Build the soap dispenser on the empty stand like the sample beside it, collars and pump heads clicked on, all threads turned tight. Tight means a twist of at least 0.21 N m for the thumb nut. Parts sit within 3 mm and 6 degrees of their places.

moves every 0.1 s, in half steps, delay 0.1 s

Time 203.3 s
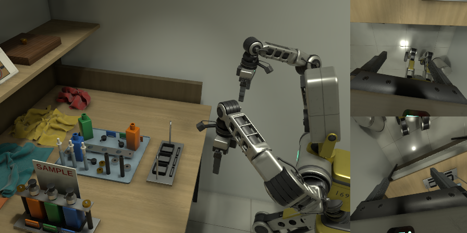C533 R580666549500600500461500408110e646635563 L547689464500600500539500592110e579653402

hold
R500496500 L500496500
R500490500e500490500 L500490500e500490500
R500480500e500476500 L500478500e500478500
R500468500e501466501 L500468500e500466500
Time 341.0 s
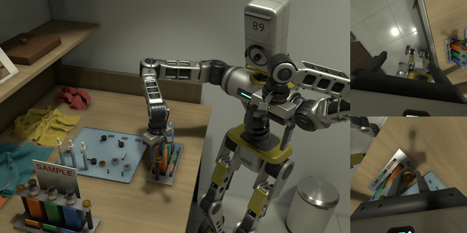C533 R489710493500600500456500410037e477648564 L569637432500600500433500574110e638601434

R500500500500388500500e500498500
R500500500500388500500
R500500500500388500500
R500500500500388500500
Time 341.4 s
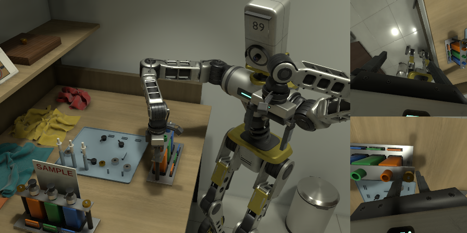C533 R489711493500600500538500408037e477648564 L569637432500600500433500574110e638601434

R500500500500388500500
R500500500501388499500e500500500
R500500500501388499500
R500500500500396500500
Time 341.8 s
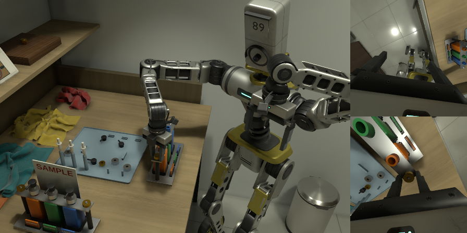C533 R489710493500600500591500458037e477648564 L569637432500600500433500574110e638601434

R501500501500436500500
R500500500500476500500
hold
hold
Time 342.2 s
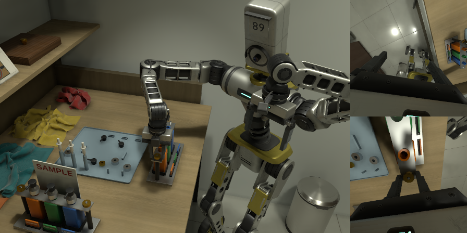C533 R489710493500600500599500486037e477649564 L569637432500600500433500574110e638601434

hold
hold
R501502501
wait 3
R500500500500544500480e500492503
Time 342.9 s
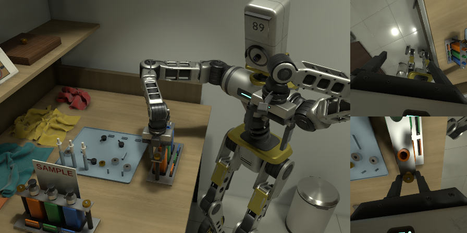C533 R489711493500600500599500486037e477649564 L569637432500600500433500574110e638601434

R500500500500588500500
R500500500500604500500
R500500500500604500500
R500500500500604500500
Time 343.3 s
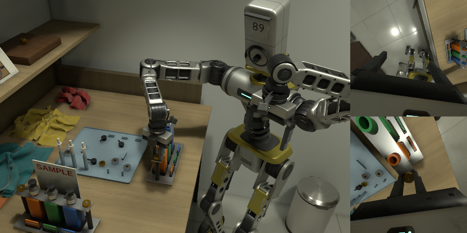C533 R489711493500600500572500431026e477648564 L569637432500600500433500574110e638602434

R500500500500604500500
R499500501500604500500e501492496
R499500501501604501500
R499500501501604501500
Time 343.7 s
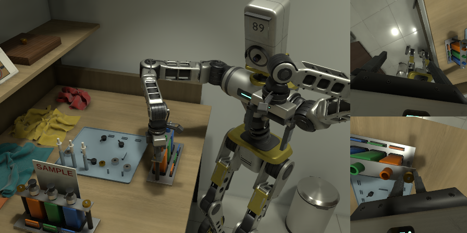C533 R489711493500600500502500400025e477647564 L569637431500600500433500574110e638602434

R499500501500604500500
R499500501501604501500
R499500501501604501500
R499500501500604500500
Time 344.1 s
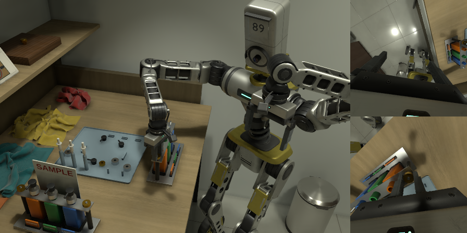C533 R489711493500600500431500428025e477648564 L569637432500600500433500574110e638602434

R499500501500606500500e500494500
R499498501501606499500
R500498503501604499500
R500498503501604499500
